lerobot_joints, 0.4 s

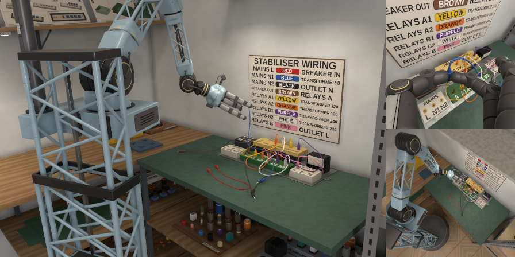R joints -2 43 -5 124 61 -51 78, 707 -228 1104, 48 -73 -48, -83 -56 2, 3, tips 0 -16 159, 30 94 176, 0 10 161, -30 94 176. Torso joints 706. Camera -857 -792 1505, 85 45 -29, 45 -89 -5
{"j1.pos": -1.6, "j2.pos": 43.4, "j3.pos": -5.1, "j4.pos": 124.4, "j5.pos": 60.5, "j6.pos": -51.5, "j7.pos": 78.5, "grip.pos": 2, "thumb_x.pos": 0.0, "thumb_y.pos": -16.4, "thumb_z.pos": 159.4, "index_x.pos": 30.3, "index_y.pos": 94.2, "index_z.pos": 176.3, "middle_x.pos": 0.0, "middle_y.pos": 10.0, "middle_z.pos": 160.9, "ring_x.pos": -30.3, "ring_y.pos": 94.3, "ring_z.pos": 176.5, "t1.pos": 705.8}

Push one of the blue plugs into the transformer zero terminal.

{"j1.pos": 2.3, "j2.pos": 57.2, "j3.pos": -5.4, "j4.pos": 112.7, "j5.pos": 54.3, "j6.pos": -53.7, "j7.pos": 82.7, "grip.pos": 0, "thumb_x.pos": 0.0, "thumb_y.pos": 0.6, "thumb_z.pos": 148.0, "index_x.pos": 30.3, "index_y.pos": 93.8, "index_z.pos": 177.0, "middle_x.pos": 0.0, "middle_y.pos": -14.9, "middle_z.pos": 143.0, "ring_x.pos": -30.3, "ring_y.pos": 94.2, "ring_z.pos": 176.6, "t1.pos": 706.0}
